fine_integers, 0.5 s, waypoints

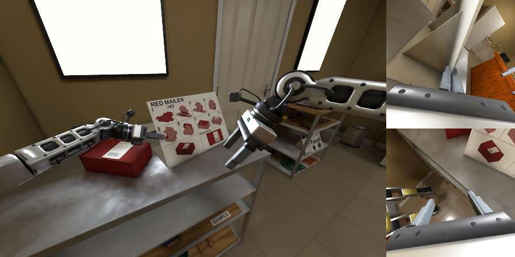R 426 -113 1040, 9 50 -86, 98 -18 0, 80. L 626 124 985, 36 -85 -37, -71 -51 49, 3. Base. Camera 132 -2 1259, 90 -2 -43, -3 -100 0
42627,-11261,103953,-21120,-17598,-5738,8000,62586,12366,98456,19734,-6265,9108,301,0,0,0

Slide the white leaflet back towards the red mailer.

42605,-11238,103985,-21119,-17601,-5739,8000,62285,12858,98874,19703,-6330,9187,3402,14,-2,-1
